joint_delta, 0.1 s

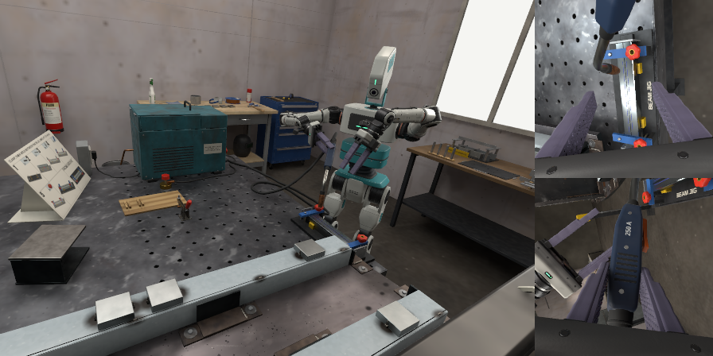R joints 76 47 -71 102 107 -32 82, 568 -12 307, 39 86 -31, -40 -14 -91, 39. L joints 118 20 -121 57 128 -62 96, 679 127 286, 35 -29 -89, -85 31 -43, 75. Torso joints 397. Base. Camera 1887 516 719, -77 -51 -39, -58 81 10

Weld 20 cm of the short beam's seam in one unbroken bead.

R497504500506500506506483 L502513502523497517505500 B500500500
